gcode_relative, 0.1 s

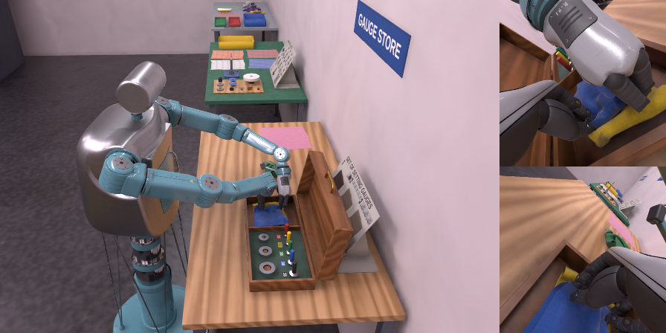R 485 143 39, 0 0 -100, -7 100 0, 0, tips 15 36 125, 23 52 126, 9 51 126. L 573 155 39, 0 0 -100, -25 97 0, 0, tips 15 -40 125, 25 -51 126, 7 -45 124. Base. Camera 551 -1278 1143, -7 84 -53, 100 9 0

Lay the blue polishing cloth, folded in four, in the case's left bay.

T1 M100 (thumb) -0.7 -5.4 2.5
T1 M100 (index) 0.4 3.1 0.5
T1 M100 (middle) 0.7 3.8 0.8
T2 M100 (thumb) -0.4 6.2 3.3
T2 M100 (index) 1.8 -4.7 2.4
T2 M100 (middle) 0.4 -3.8 1.4
